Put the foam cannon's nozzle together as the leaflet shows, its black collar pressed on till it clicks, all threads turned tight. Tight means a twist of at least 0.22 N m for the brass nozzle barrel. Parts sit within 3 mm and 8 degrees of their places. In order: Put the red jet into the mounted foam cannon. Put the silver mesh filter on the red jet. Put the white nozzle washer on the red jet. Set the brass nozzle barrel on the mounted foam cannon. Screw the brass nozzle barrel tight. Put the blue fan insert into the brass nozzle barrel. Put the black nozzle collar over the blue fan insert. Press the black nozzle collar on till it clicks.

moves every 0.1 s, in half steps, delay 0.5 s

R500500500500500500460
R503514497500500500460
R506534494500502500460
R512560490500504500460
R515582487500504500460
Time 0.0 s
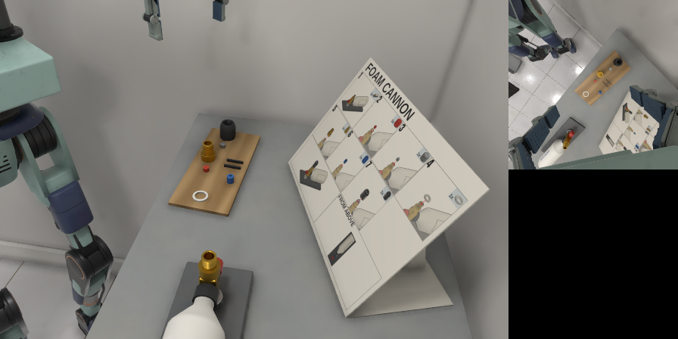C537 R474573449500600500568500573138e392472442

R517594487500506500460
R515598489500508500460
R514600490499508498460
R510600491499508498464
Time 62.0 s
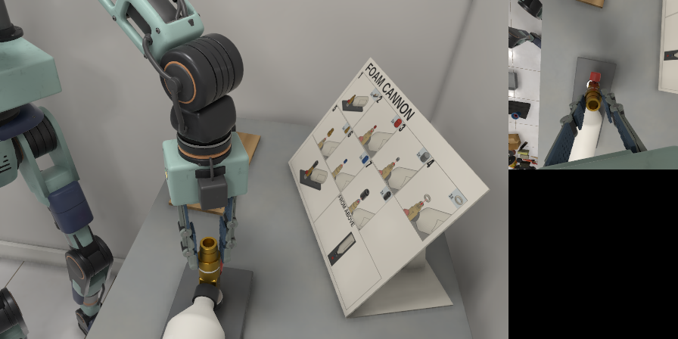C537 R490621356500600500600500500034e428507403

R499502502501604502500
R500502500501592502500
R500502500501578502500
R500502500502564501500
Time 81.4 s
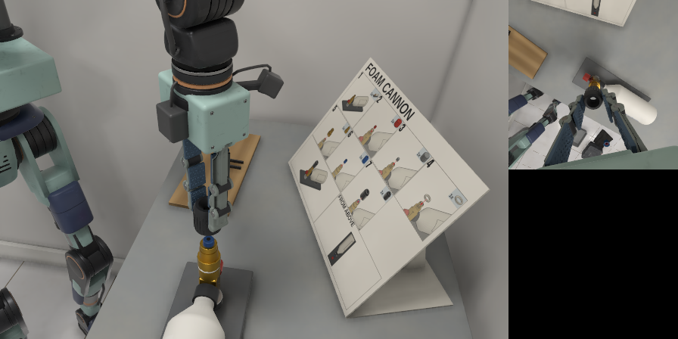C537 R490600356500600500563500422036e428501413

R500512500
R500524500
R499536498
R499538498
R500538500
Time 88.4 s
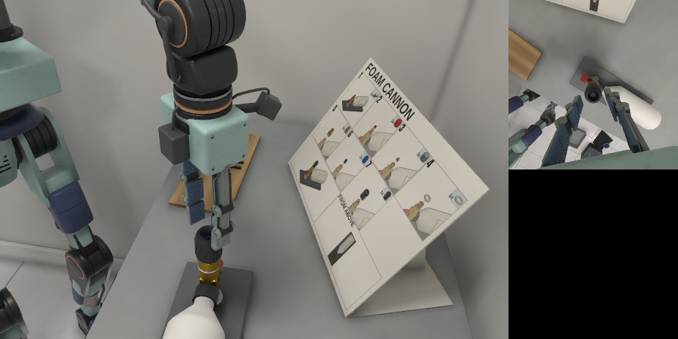C537 R490607356500600500563500422048e430504412

hold
R500500500500500500478
hold
hold
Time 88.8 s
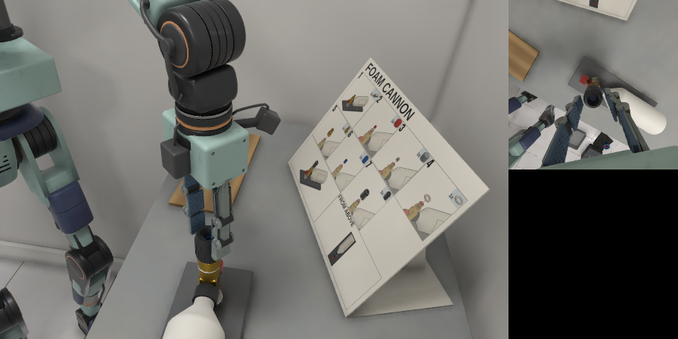C537 R490611356500600500563500422048e431505411

hold
hold
hold
hold
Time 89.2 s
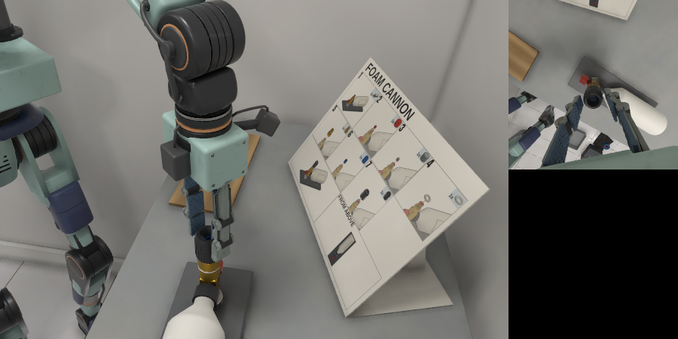C537 R490612356500600500563500422043e431506411

R500498500
R500496500
R500494500
R500492500
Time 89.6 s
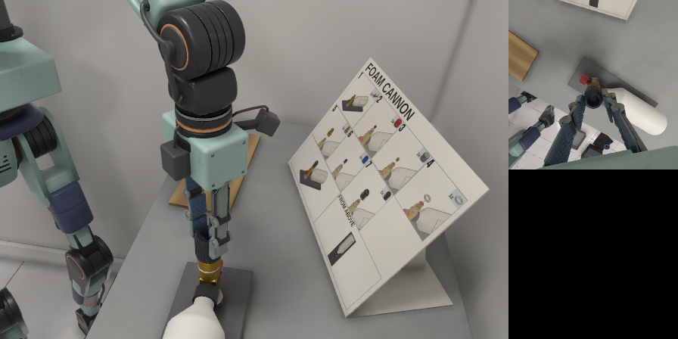C537 R490612356500600500563500422036e431506411

hold
hold
R498498501
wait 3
R498498501500500500515
hold
hold
R500502500
hold
hold
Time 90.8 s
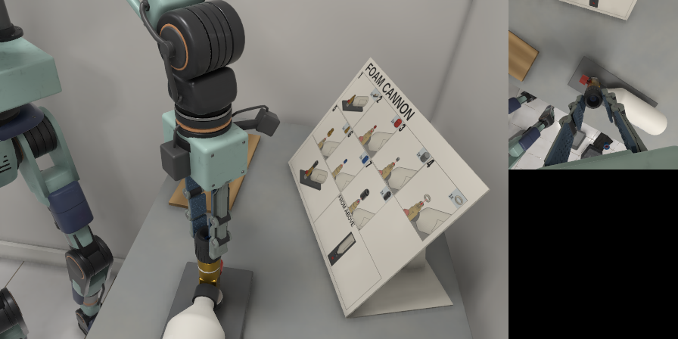C537 R490612356500600500563500422039e431505411

R500490500500500500508
R500464500
R499434502
R492410507
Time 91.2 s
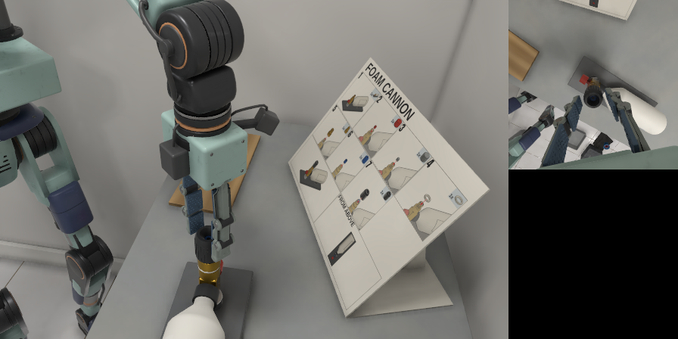C537 R489612356500600500563500422052e431505411

R476412516
R455440530
R445470538
R453486531
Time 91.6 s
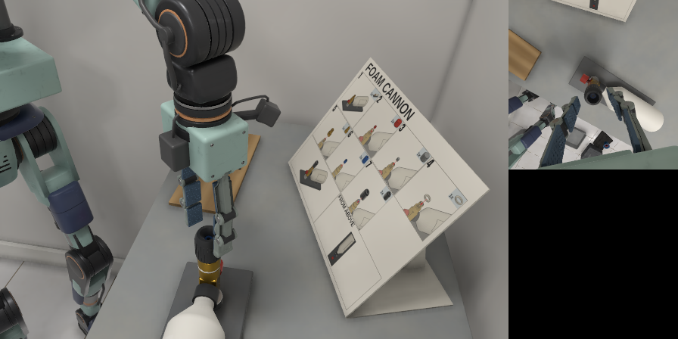C537 R489604357500600500563500422060e429502412

R470494519
hold
hold
hold
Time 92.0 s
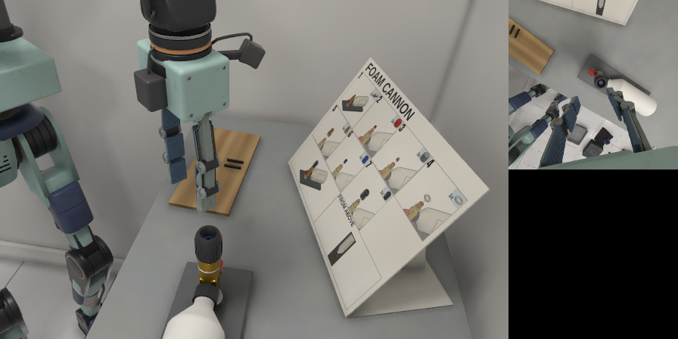C537 R480590363501600500563499422060e419491419

hold
hold
hold
hold
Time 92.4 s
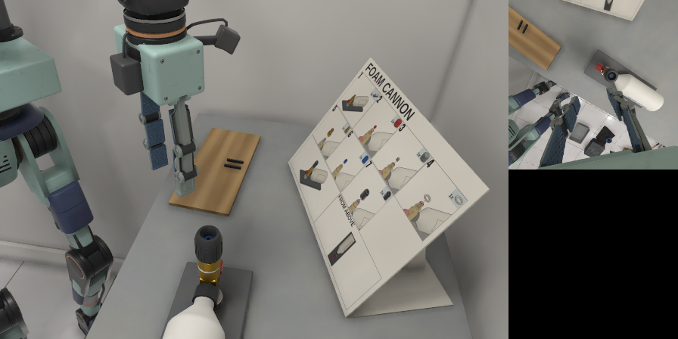C537 R477589365500600500563500422060e416488421

hold
hold
hold
hold
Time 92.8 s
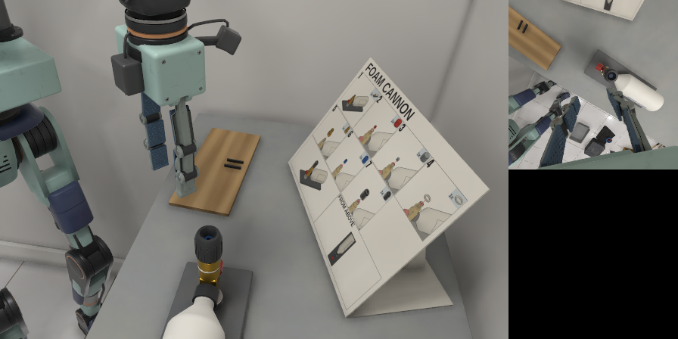C537 R477589365500600500563500422060e417488421

hold
hold
hold
hold
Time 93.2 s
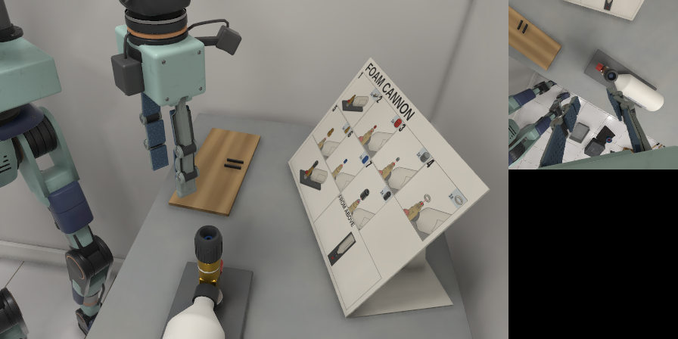C537 R477589365500600500563500422060e417488421

done
